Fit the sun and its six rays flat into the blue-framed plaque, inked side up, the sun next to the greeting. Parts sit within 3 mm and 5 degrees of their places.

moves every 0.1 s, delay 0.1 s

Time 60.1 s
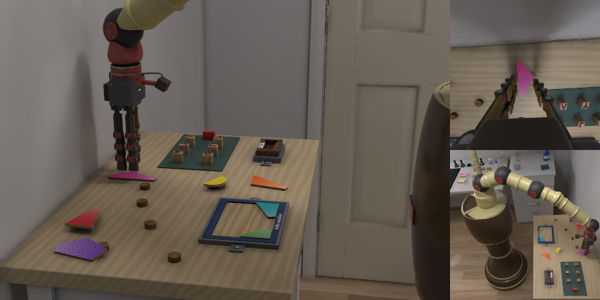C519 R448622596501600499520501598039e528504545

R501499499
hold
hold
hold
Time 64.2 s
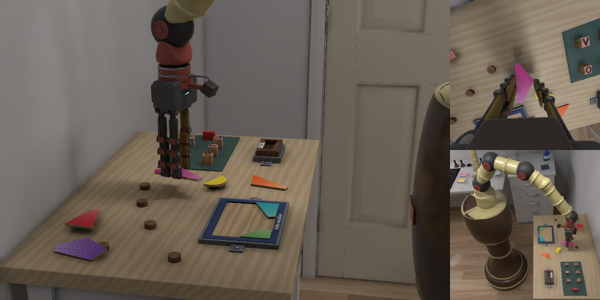C519 R478617573501600501549499587042e542474533

R556499455500516497500e520479479
R551500459500515498500e520485480
R544502464500513498500
R532506474500510498500
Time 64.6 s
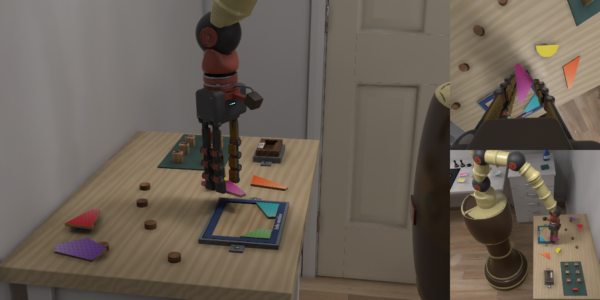C519 R501617555504600502568496573042e552463524

R519511485500506499500
R508511494
R503507498
hold
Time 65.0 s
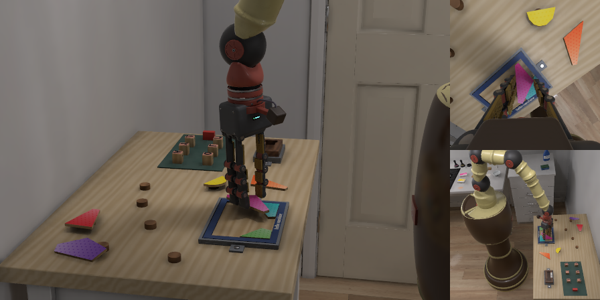C519 R510622548505600501575495566042e554463521

hold
hold
hold
hold
